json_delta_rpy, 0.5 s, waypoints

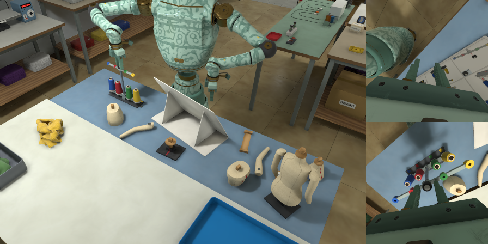R 344 -306 250, 0 0 -100, 54 84 0, 35. L 295 261 132, 0 0 -100, 96 27 0, 37. Base. Camera 1631 592 1135, -70 -27 -66, -36 93 0

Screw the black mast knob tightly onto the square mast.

{"right": {"position": {"x": -0.7, "y": 0.4, "z": 0.6}, "rotation": {"roll": 0.0, "pitch": 0.0, "yaw": 59.9}}, "left": {"position": {"x": -0.2, "y": 0.1, "z": 0.1}}}
